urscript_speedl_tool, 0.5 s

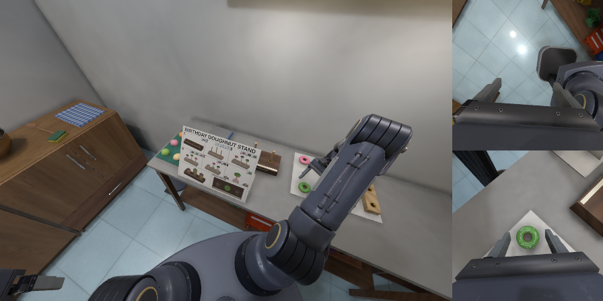R 401 665 365, -44 87 -23, -46 0 89, 73. L -432 443 -20, 0 100 0, 96 0 26, 110. Base. Camera 1530, 0 75 66, 100 0 0

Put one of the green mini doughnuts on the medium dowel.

speedl(in_tool([-0.036, -0.001, 0.058, 0.00, 0.00, 0.00]), a=5) # right
rq_move(85) # right
speedl(in_tool([0.000, -0.001, 0.000, 0.00, 0.00, 0.00]), a=5) # left
rq_move(0) # left
set_base([0.000, 0.000, 0.000])
